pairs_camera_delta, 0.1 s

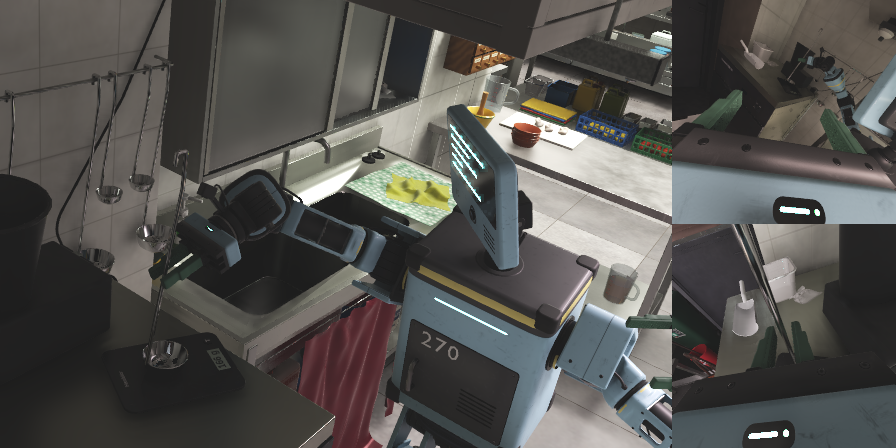R -282 84 1277, -68 55 -48, -73 -43 53, 22. L 500 205 1263, -99 -5 -11, -5 -69 72, 110. Camera 936, 17 -87 -46

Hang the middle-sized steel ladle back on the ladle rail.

R: position x=+0 y=+0 z=+1 rotation rx=+0.1 ry=+0.1 rz=-0.1 grip=+22
